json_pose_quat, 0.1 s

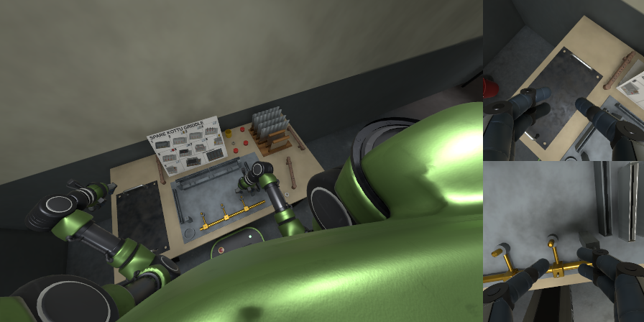R 347 -161 133, 0 1 -100, -9 -100 -1, 35, tips 0 -27 145, 12 25 147, -12 26 146. L 481 413 356, 32 30 -90, 57 -82 -6, 30, tips 0 24 146, 12 -23 147, -12 -23 147. Base. Camera 92 -25 1003, 44 -19 -88, -39 -92 0
{"right": {"position": [0.347, -0.161, 0.133], "rotation": [0.004, -0.999, 0.045, 0.003], "gripper": 0.035, "thumb": [0.000, -0.027, 0.145], "index": [0.012, 0.025, 0.147], "middle": [-0.012, 0.026, 0.146]}, "left": {"position": [0.481, 0.413, 0.356], "rotation": [0.097, -0.931, -0.287, -0.203], "gripper": 0.030, "thumb": [0.000, 0.024, 0.146], "index": [0.012, -0.023, 0.147], "middle": [-0.012, -0.023, 0.147]}, "base": [0.000, 0.000, 0.000]}

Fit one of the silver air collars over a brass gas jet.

{"right": {"position": [0.328, -0.236, 0.138], "rotation": [0.000, -0.989, 0.150, 0.002]}, "left": {"position": [0.481, 0.414, 0.356], "thumb": [0.000, 0.024, 0.145], "index": [0.012, -0.023, 0.146], "middle": [-0.012, -0.023, 0.146]}}
